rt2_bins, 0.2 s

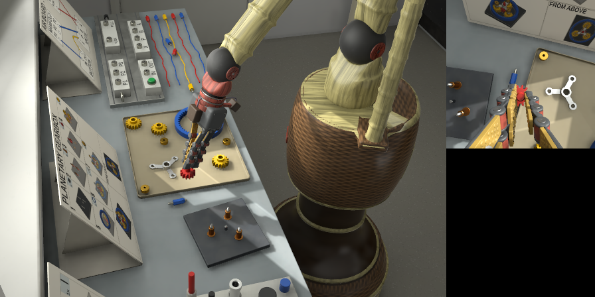R 457 370 128, 25 21 -94, 67 -74 1, 12. Base. Camera 265 1357 1085, 8 -73 -67, -99 -14 4

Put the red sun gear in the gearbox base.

0 101 154 127 127 128 142 255 128 128 128
